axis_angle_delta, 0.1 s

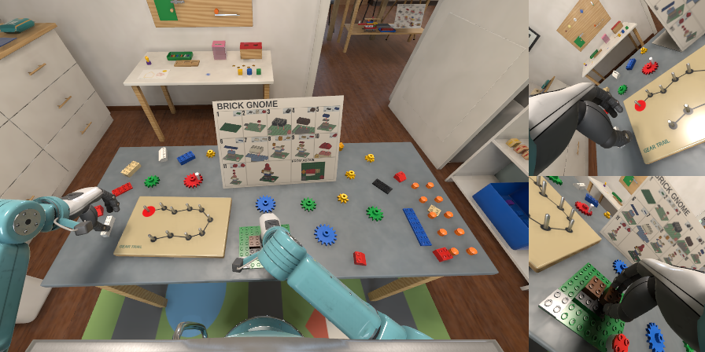R 367 -9 54, 0 0 -100, 100 7 0, 26, tips 15 27 124, 24 68 125, 7 68 125. L 389 400 143, 0 0 -100, -99 -14 0, 38, tips 15 -21 124, 24 -74 125, 6 -74 125. Base. Head 0 52. Camera 138 0 633, 62 0 -78, 0 -100 0

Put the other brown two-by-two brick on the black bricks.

right position: 0.0 0.5 -0.4; rotation: 0.19 -0.08 0.98 0.5; gripper: 1.2; thumb: 0.1 1.8 -0.5; index: -0.1 -0.8 -0.2; middle: -0.1 -1.0 -0.3
left position: 0.0 0.0 0.0; gripper: 3.8; thumb: 0.0 0.0 0.0; index: 0.0 0.0 0.0; middle: 0.0 0.0 0.0
base: 0.0 0.0 0.0
